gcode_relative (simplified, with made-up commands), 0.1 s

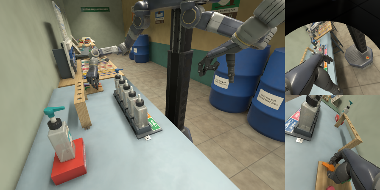R 484 -267 841, -1 0 -100, 63 77 0, 17, tips 16 30 124, 24 62 125, 7 63 125, -10 40 61, -21 39 55. L 242 449 1036, -1 0 -100, 0 100 0, 94, tips 15 8 124, 24 -101 125, 6 -101 125, -10 -40 66, -21 -39 60. Base. Camera 759 663 1222, -53 -71 -46, -79 62 -5

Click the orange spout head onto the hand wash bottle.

T1 G91 G1 X0.1 Y0.7 Z4.5 A0.0 B0.0 C0.0 S2.6
T1 M100 (middle) -0.8 -1.0 -1.0
T1 M100 (ring) 0.1 0.4 -1.9
T1 M100 (little) -0.6 -0.1 -1.7
T2 G91 G1 X0.0 Y0.0 Z0.0 A0.0 B0.0 C0.0 S93.8
